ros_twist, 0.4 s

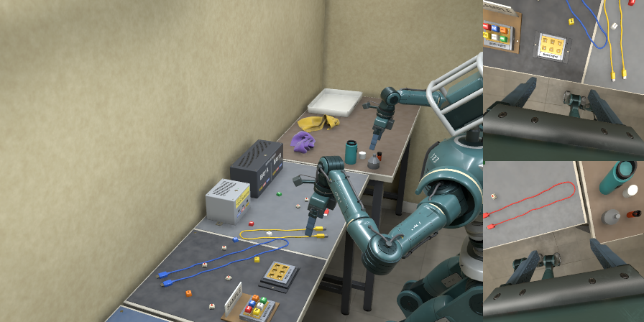R 412 -341 204, 20 1 -98, 5 -100 0, 99. L 407 343 201, 21 1 -98, 5 -100 0, 100. Base. Camera -75 1617 1066, 45 -78 -43, -87 -49 -3

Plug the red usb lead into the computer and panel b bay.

right_twist: {linear: {x: 0.096, y: 0.205, z: 0.037}, angular: {x: 0.07, y: -0.14, z: 1.11}}
right_gripper: {position: 0.041}
left_twist: {linear: {x: 0.039, y: -0.081, z: -0.023}, angular: {x: 0.02, y: -0.09, z: 1.00}}
left_gripper: {position: 0.042}
cmd_vel: {linear: {x: 0.000, y: 0.000}, angular: {z: 0.000}}
